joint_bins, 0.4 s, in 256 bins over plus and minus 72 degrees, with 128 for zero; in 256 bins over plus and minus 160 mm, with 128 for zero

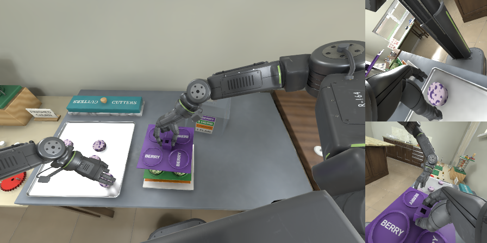R joints 93 41 -114 110 124 -35 -20, 391 -28 192, -42 15 -90, 32 95 1, 22, tips 15 19 105, 21 54 106, 6 54 105, -8 37 47, -18 35 42. L joints 75 60 -113 99 121 -51 -111, 382 229 51, 12 -8 -99, 57 82 0, 75, tips 13 4 104, 20 -83 105, 5 -83 105, -8 -34 55, -18 -32 50. Torso joints 835. Base. Camera 126 -17 656, 58 -14 -80, -24 -97 0

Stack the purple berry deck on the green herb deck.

120 125 125 122 128 133 121 22 127 128 127 128 127 128 128 128 128 128 128 128 128 128 128 128 128 128 128 128 128 128 236 128 128 128 128 128 128 128 128 128 128 128 128 128 128 128 128 128 128 128
